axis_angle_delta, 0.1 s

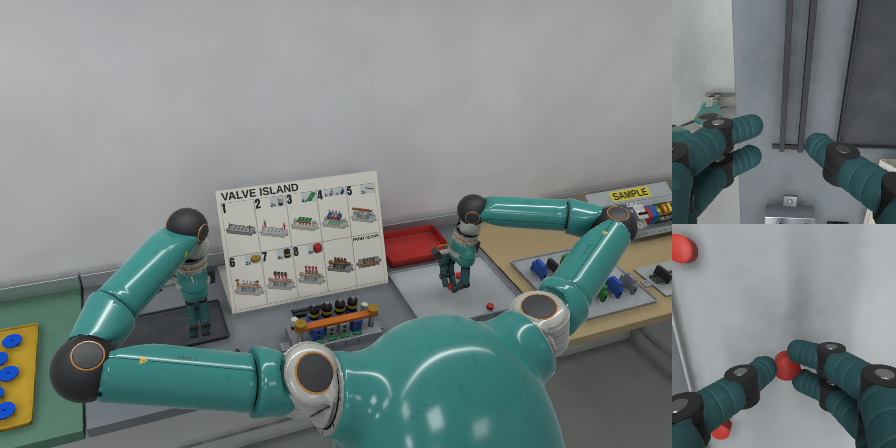R 423 -283 53, 4 0 -100, 100 2 4, 8, tips 0 -13 145, 12 10 146, -12 13 147. L 362 364 154, 0 0 -100, 100 0 0, 28, tips 0 23 145, 12 -22 147, -12 -23 147. Base. Camera -485 438 982, 76 -32 -57, -35 -94 7

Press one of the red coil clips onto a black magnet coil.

right position: -0.3 3.3 0.9; rotation: -0.45 0.00 0.89 0.1; gripper: 0.0; thumb: 0.0 0.9 -0.3; index: 0.0 -0.6 -0.2; middle: 0.0 -0.8 -0.3
left position: 0.0 0.0 0.0; gripper: 2.9; thumb: 0.0 -0.1 0.0; index: 0.0 0.0 0.0; middle: 0.0 0.0 0.0
base: 0.0 0.0 0.0
